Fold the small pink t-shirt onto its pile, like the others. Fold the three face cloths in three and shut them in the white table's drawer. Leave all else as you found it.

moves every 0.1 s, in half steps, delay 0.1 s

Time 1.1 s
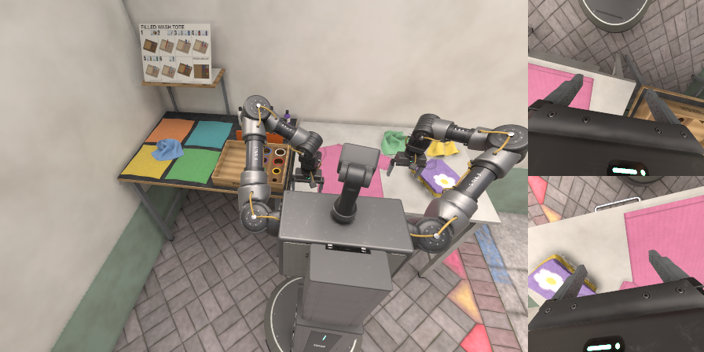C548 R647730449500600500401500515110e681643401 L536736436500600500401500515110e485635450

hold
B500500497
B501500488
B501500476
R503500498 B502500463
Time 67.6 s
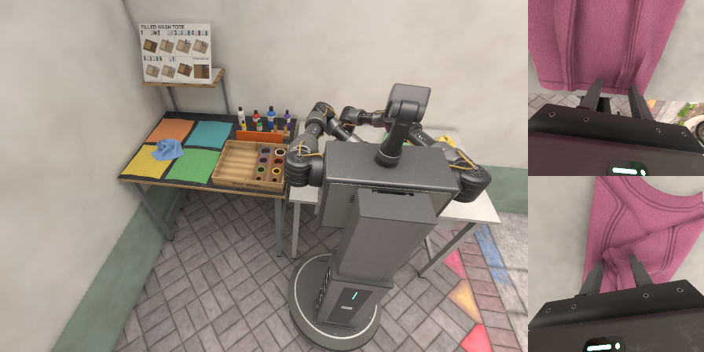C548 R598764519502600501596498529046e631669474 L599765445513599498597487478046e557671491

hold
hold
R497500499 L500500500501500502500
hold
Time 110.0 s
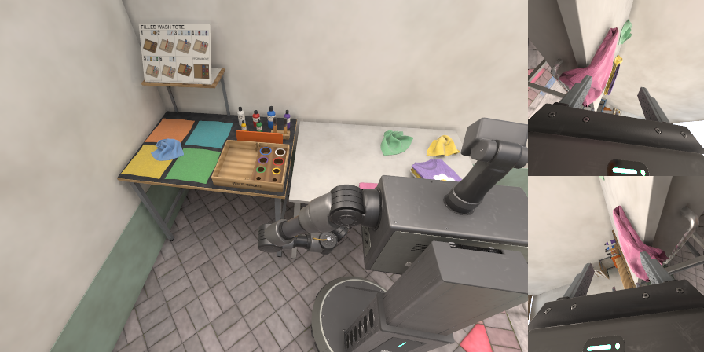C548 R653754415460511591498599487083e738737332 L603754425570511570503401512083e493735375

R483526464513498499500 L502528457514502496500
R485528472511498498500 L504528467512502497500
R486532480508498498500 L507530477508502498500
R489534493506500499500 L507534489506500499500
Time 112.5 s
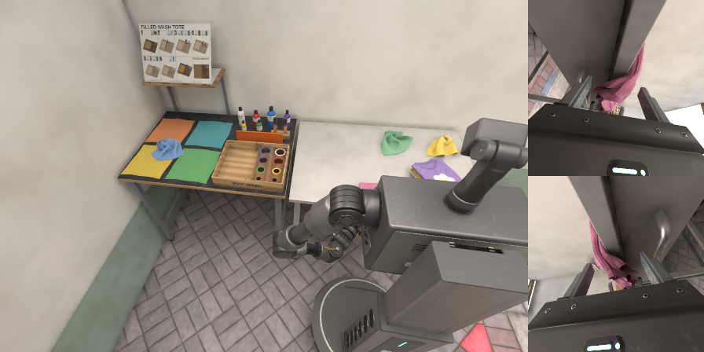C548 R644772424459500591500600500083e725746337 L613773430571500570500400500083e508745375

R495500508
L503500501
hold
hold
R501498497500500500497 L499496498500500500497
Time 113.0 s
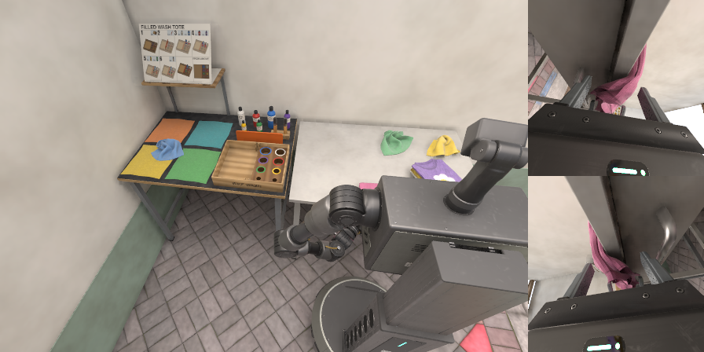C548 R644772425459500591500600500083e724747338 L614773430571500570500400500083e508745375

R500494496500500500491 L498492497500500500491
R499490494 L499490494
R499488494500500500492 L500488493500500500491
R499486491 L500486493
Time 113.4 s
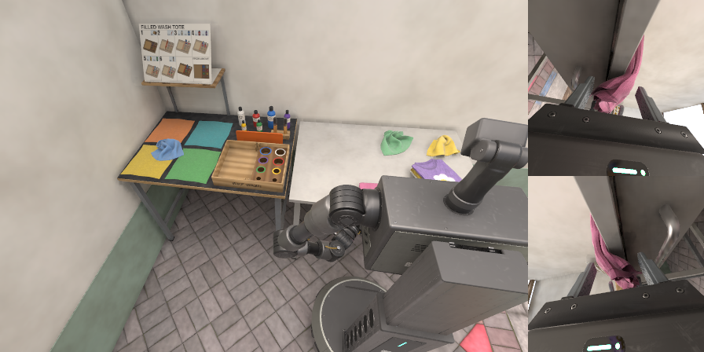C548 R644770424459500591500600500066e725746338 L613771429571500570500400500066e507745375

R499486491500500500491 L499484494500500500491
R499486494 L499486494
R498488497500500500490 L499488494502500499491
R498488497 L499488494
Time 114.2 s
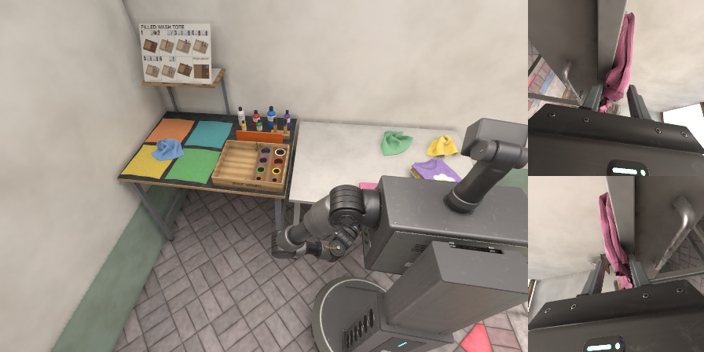C548 R643766421459500591500600500042e726745336 L613766427571500570500400500042e506744374

R501498506 L500498507
R502498511 L502498511
R501498513 L503498512
R501500513 L503498512
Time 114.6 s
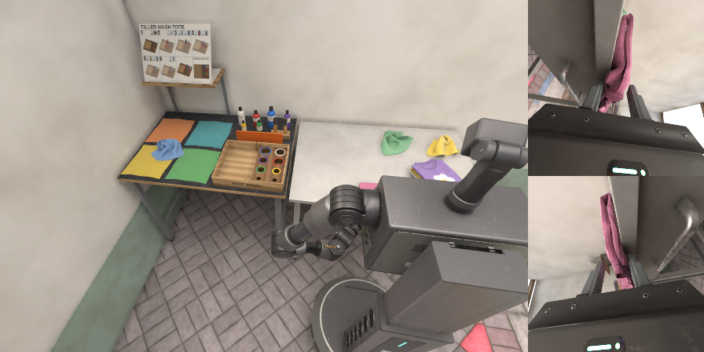C548 R644765423459500591500600500042e726745337 L613765429571500570500400500042e506744375

R501500509 L501500509
L500500504500500500497
R501498502 L501500502500500500508
hold
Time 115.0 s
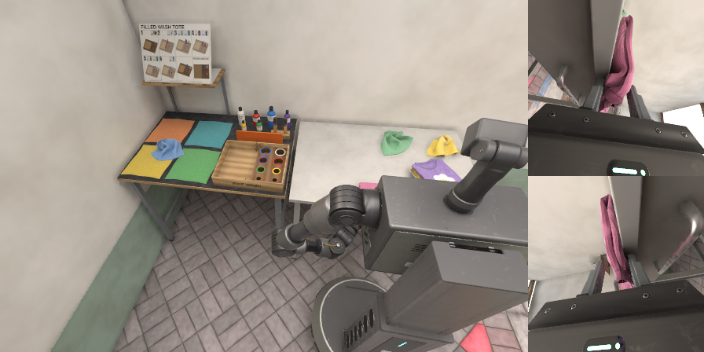C548 R644765424459500591500600500042e726745338 L614765430571500570500400500039e506744376

L500500500
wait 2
R499500498500500500497 L498500497500500500497
R500500496 L498500492500500500496
R500500496500500500496 L497500488500500500508
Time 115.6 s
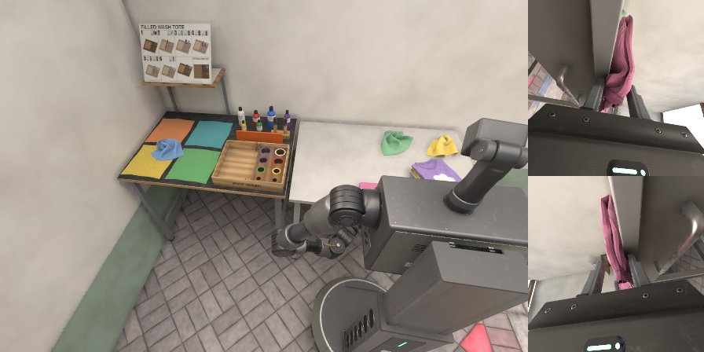C548 R644765424459500591500600500041e726745338 L613765430571500570500400500038e506743376

R500502496500500500493 L499500487500500500496e500498500
L499502491
R499504498500500500494 L500504496500500500488
R500506500 L499506498
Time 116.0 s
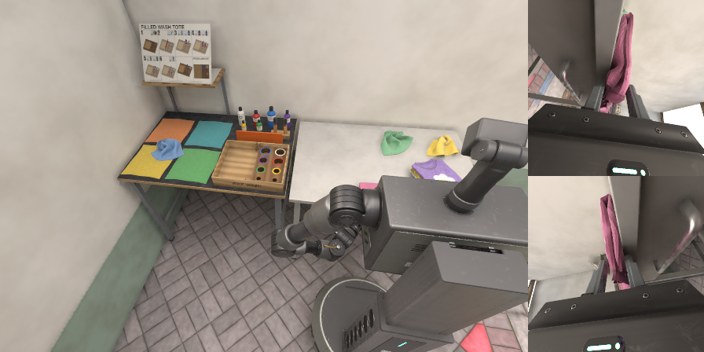C548 R644765424459500591500600500026e726745337 L613766428571500570500400500031e506743375

R499506498500500500494 L501506497500500500494
R499506498 L499506498
R500506500500500500494 L500506500500500500494
R500506500 L500504500
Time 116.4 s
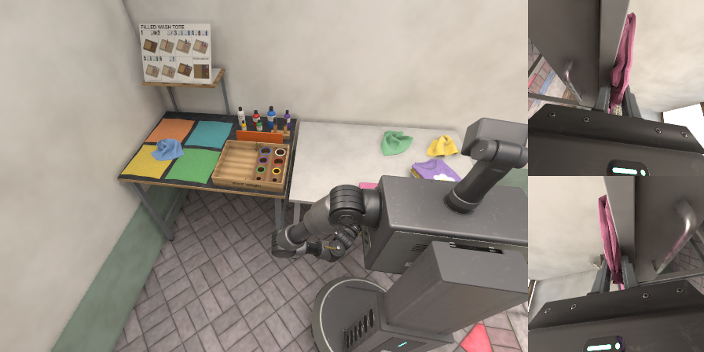C548 R644767423459500591500600500014e726745337 L613767427571500570500400500014e506743375

R500506500500500500495 L500504500500500500495
R500506500 L500506500
R500504500 L500506500
R500502500
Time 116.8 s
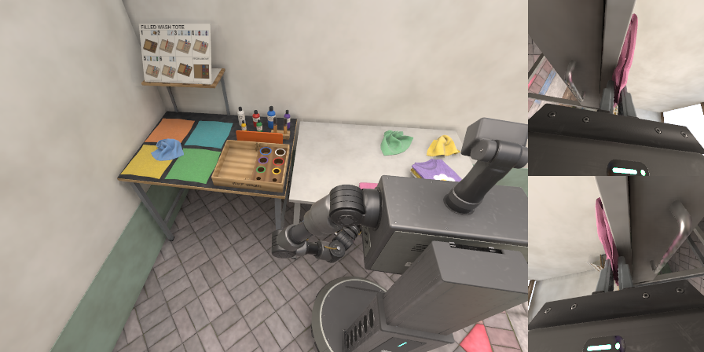C548 R644768423459500591500600500009e725746337 L613768427571500570500400500009e506744375

hold
R500500500500500500495 L500500500500500500495
R500500500500500500495 L500500500500500500495
hold
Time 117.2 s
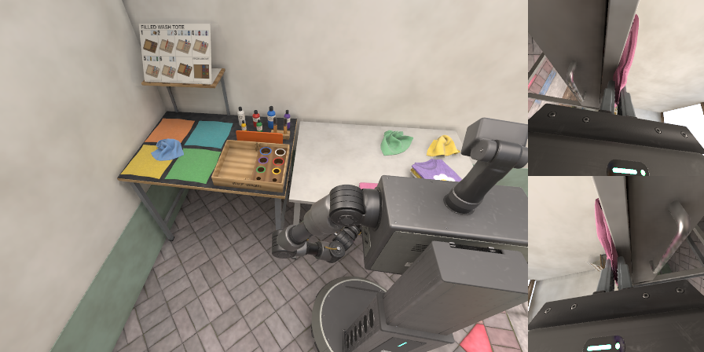C548 R644768423459500591500600500007e725746337 L613768427571500570500400500006e506744375

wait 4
R500496500497500499500 L501496502498500501500
R501490502494500501500 L501490502494500501500
R499482503488500503500 L499480503488500503500
R499476503483500503500 L499474503483500503500
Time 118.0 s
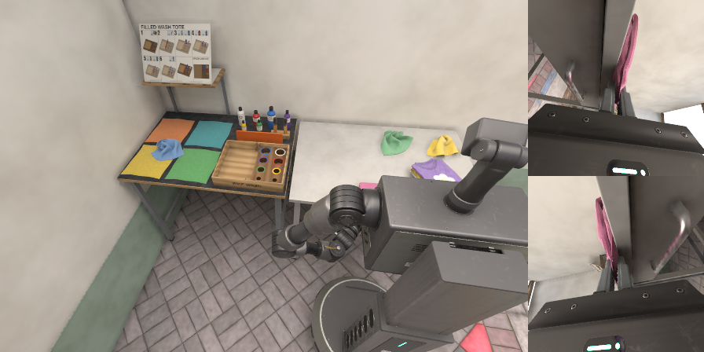C548 R644767424459502591499600497007e727745337 L613767427571503570501400503006e505743375

R499470503480500502500e520490514 L500470504481500504500
R501468506479500503500 L500468504479500503500
R502464511477500504500 L501466509477500504500
R503464512477500504500 L503464512477500504500
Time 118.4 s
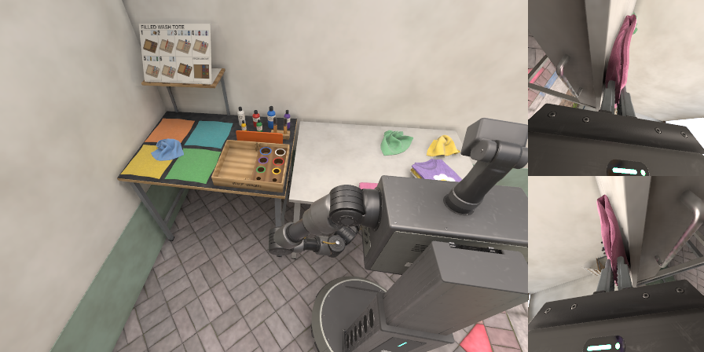C548 R644761425458514590497598483007e730743340 L613761428571514569503402517006e502741378

R503458517473500505500 L504458519473500505500
R503454521471500506500 L503456521471500506500
R504452526469500507500 L504452526468500505500
R503452528468498505500 L505450527468502505500
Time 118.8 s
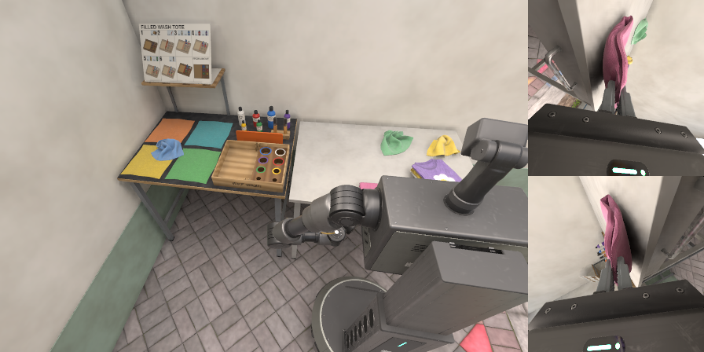C548 R644752428458530585493593464007e733741348 L614752432570530565507407536006e502738387

R504452530466498506500 L507450531466502506500
R504456530469500507500 L507456531469500507500
R505466527473500505500e557402627 L505466527474500506500
R502476522479500503500 L502476520479500503500
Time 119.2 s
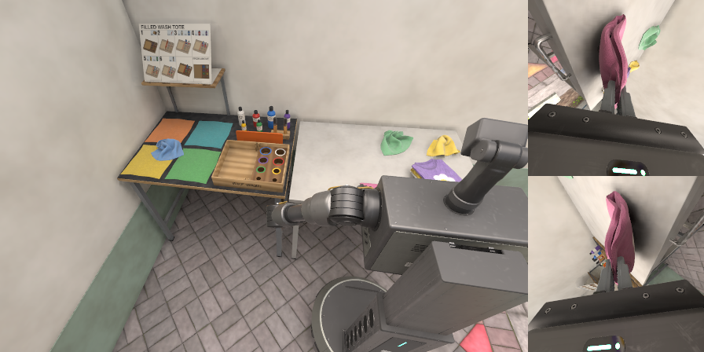C548 R645742435456546577489583445007e741728371 L615742438569546556510417555006e502725411

R503480517481500504500 L501480518481500504500e500378621
R499480514481498504500e532336635 L502482515481502504500e513364616
R504482519480498502500e514320629 L502482520481502504500e527346615
R508486521478498502500e494326611 L500484523480500505500e537348601
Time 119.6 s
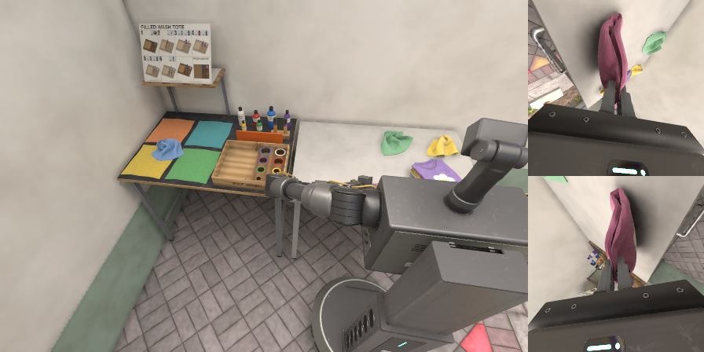C548 R645737439454553571487575435007e747699396 L616737442568554550512425565006e503700434

R512486523476500503500e485348584 L501484525478500506500e543362579
R510482529472500503500e480364563 L503480528474502506500e543358565
R507474535467500503500e477372551 L505474536469502507500
R507470540465500504500e482386532 L504470542466500509500
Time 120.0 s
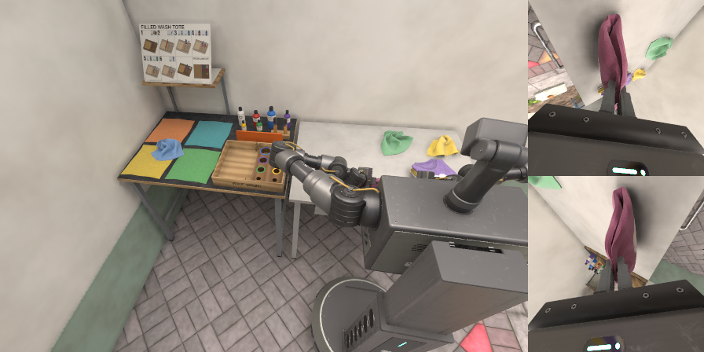C548 R646733445453563562485563424007e744672409 L617732448567563541514436576006e511673447

R507468540465500504500 L503468540466500509500
R505468536468500505500 L504466537467500508500
R506466534469500507500 L506466534468500505500
R506466534469500507500 L506468534468500505500
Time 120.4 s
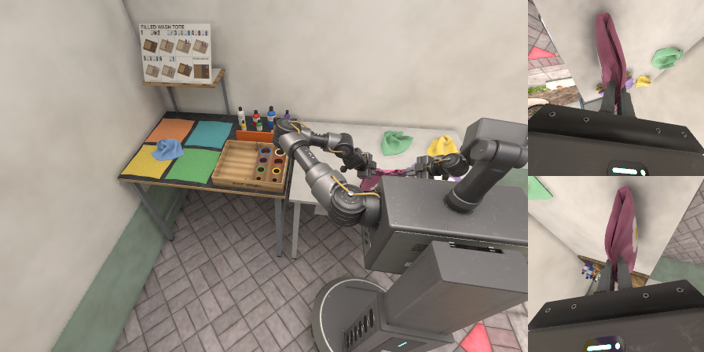C548 R648726453450574546483544412007e742656411 L617726457563574525516456588006e514656449

R506468534468500505500 L505470532469500507500
R502472531468500505500 L507470531469500507500
R503472528471500506500 L505470527471500506500e521464504
R503470524475500505500 L503470524475500505500
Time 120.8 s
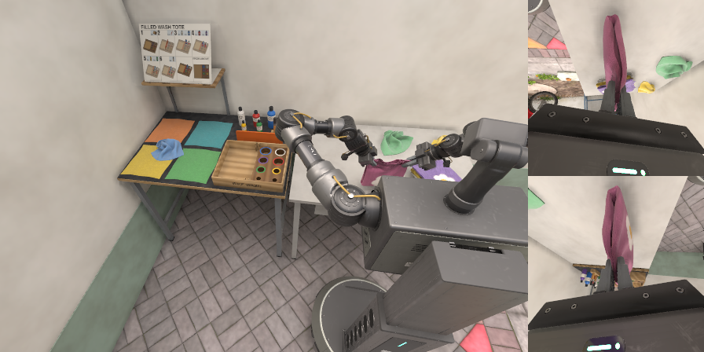C548 R649720460447580529482522404007e740650413 L619720463560580508518477596006e518649450

R504470519481500504500 L502470520481500504500
R502468515485500502500 L504470514485500502500
R501468513488500503500e489476504 L503468512488500503500
R502468511488500503500e486472504 L502466511488500503500
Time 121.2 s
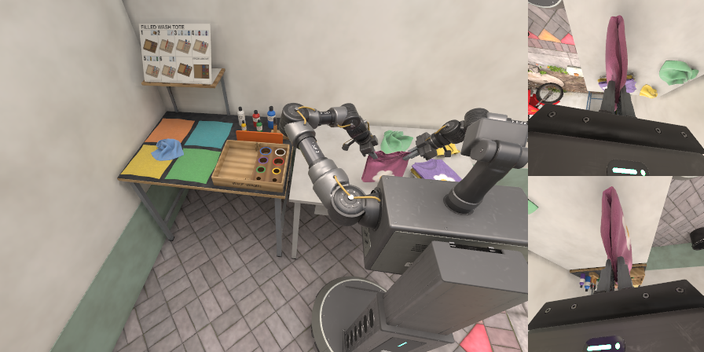C548 R650713464445582518481509402007e737646414 L619713467558582497518491598006e521644450

R502464511489500502500e489474502 L502464511489500502500
R501466506491500501500 L502468508491500501500
R500468504492500502500 L501470506494500501500
R500478504 L500476504494500501500
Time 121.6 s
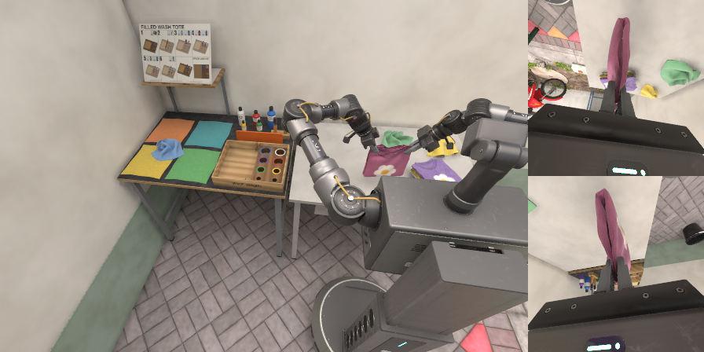C548 R650706466444582513481502402007e735641414 L619706469557582492518498598006e522640450

R500484504496500500500 L499484503
R501490502 L500492500
L500496500
hold
